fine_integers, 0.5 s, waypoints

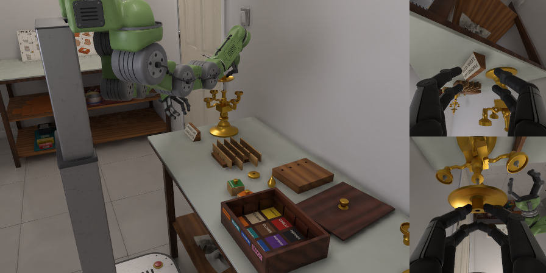R 588 332 1077, 4 67 -74, -100 5 0, 16, tips 18 -16 146, 18 16 146, -18 6 142, -18 -6 142. L 404 432 873, 30 -60 -74, 89 45 0, 58, tips 18 37 147, 18 -37 146, -18 -37 147, -18 37 146. Base. Camera -123 -1127 1495, 35 84 -42, 92 -40 -2
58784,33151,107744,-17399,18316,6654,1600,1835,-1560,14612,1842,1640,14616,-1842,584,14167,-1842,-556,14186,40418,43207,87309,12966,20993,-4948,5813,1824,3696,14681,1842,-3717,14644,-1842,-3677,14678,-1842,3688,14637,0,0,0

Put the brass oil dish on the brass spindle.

58634,33137,106425,-17430,18285,6772,140,1828,-2,13967,1842,-562,13683,-1842,-431,13632,-1842,391,13747,40378,43191,87346,12931,21068,-4903,5795,1824,3685,14681,1842,-3760,14645,-1842,-3698,14682,-1842,3695,14631,5,17,5
